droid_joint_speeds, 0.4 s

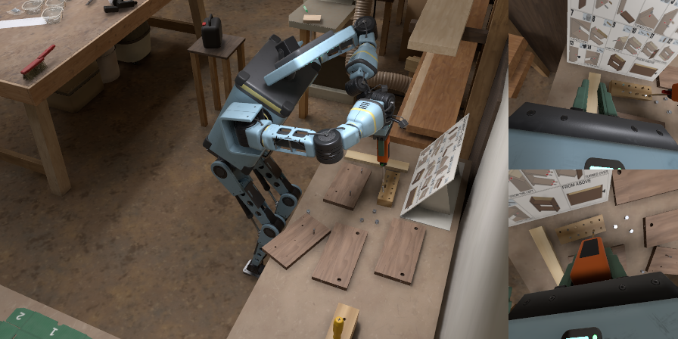R joints 127 12 -89 86 88 -98 -107, 535 -31 1013, 16 -13 -98, -1 -99 13, 42. L joints 144 43 -118 135 50 -73 -78, 504 172 993, 71 0 -70, 1 -100 0, 18. Torso joints 401. Base. Camera 771 -1571 2312, -34 65 -68, 90 42 -5

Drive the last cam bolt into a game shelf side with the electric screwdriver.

[-0.01, -0.02, -0.04, 0.04, -0.06, 0.01, 0.06, 0.71, 0.00, 0.00, 0.00, 0.00, 0.00, 0.00, 0.00, 0.84, 0.000, 0.000, 0.000, 0.000]
